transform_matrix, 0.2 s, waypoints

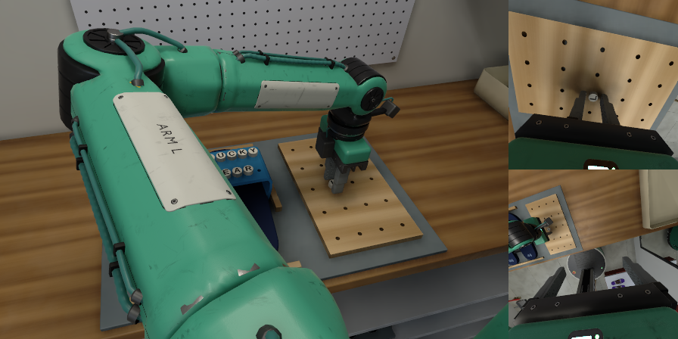R 488 -186 399, 0 0 -100, 0 -100 0, 110. L 569 57 36, -1 0 -100, -99 -10 1, 28. Camera 75 304 565, 71 -13 -69, -15 -99 3
right matrix: 1.000 -0.001 -0.002 0.488 -0.001 -1.000 0.000 -0.186 -0.002 0.000 -1.000 0.399; gripper: 0.110
left matrix: 0.103 -0.995 -0.008 0.569 -0.995 -0.103 0.004 0.057 -0.005 0.008 -1.000 0.036; gripper: 0.028

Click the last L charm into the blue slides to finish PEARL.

right matrix: 1.000 -0.001 -0.001 0.489 -0.001 -1.000 0.000 -0.187 -0.001 0.000 -1.000 0.399
left matrix: 0.103 -0.995 -0.004 0.570 -0.995 -0.103 -0.002 0.057 0.002 0.004 -1.000 0.036; gripper: 0.000
